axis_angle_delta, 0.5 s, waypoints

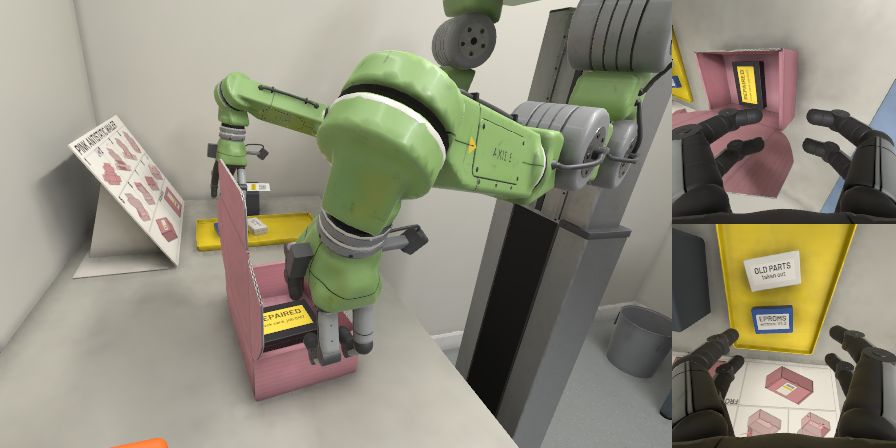R 626 -256 102, 13 4 -99, -24 97 0, 101, tips 18 -58 146, 18 59 146, -18 59 147, -18 -59 147. L 516 300 151, 6 -43 -90, -14 89 -43, 43, tips 19 30 130, 18 -29 130, -18 -29 131, -18 29 131. Base. Camera 598 630 410, -26 -89 -39, -97 25 7

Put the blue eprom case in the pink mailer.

right position: 0.2 -1.9 -1.0; rotation: -0.25 -0.96 -0.08 0.5; gripper: 10.2; thumb: 0.0 0.0 0.0; index: 0.0 0.0 0.0; middle: 0.0 0.0 0.0; ring: 0.0 0.0 0.0
left position: 0.0 0.0 0.0; gripper: 4.3; thumb: 0.0 -0.1 0.0; index: 0.0 0.0 0.0; middle: 0.0 0.0 -0.1; ring: 0.0 0.0 -0.1
base: 0.0 0.0 0.0
